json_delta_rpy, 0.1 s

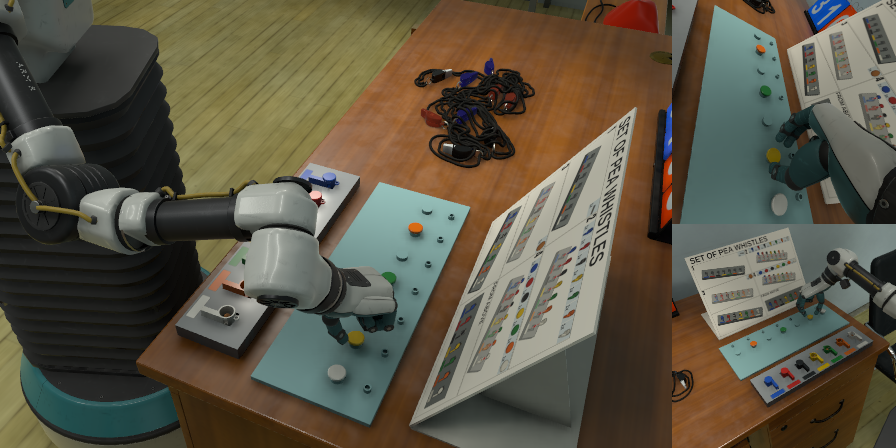R 564 -434 43, 4 3 -100, 78 63 5, 28, tips 15 25 124, 23 68 125, 7 68 125, -10 40 66, -21 39 59. Camera 570 -971 701, -5 75 -66, 100 7 0

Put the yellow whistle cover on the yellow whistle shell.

{"arm": {"position": {"x": 0.0, "y": -0.2, "z": -3.9}, "rotation": {"roll": 0.0, "pitch": 0.0, "yaw": -0.2}}}
